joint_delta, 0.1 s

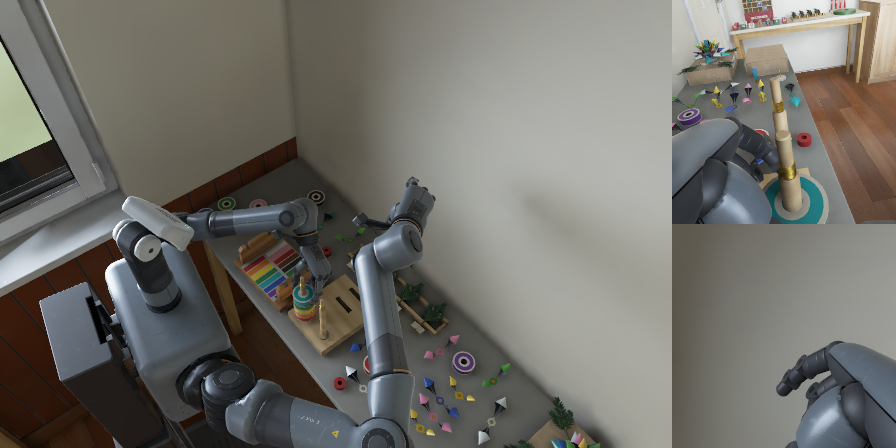R joints 80 74 -58 122 68 -36 67, 589 -8 516, 21 57 -79, 83 32 45, 48, tips 17 2 124, 27 90 125, 6 44 75, -13 41 66. L joints 9 40 -18 122 85 -87 -15, 387 107 139, -46 -17 -87, -35 94 0, 37, tips 17 -9 124, 27 -80 125, 6 -45 63, -14 -43 56. Torso joints 697. Camera 68 -662 1479, 30 55 -78, 88 -48 -1

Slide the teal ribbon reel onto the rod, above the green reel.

R500500500500500500500501t500500500i500500500m500501499r500500500 L498499496497495504495502t500502500i500500500m500500500r500500500
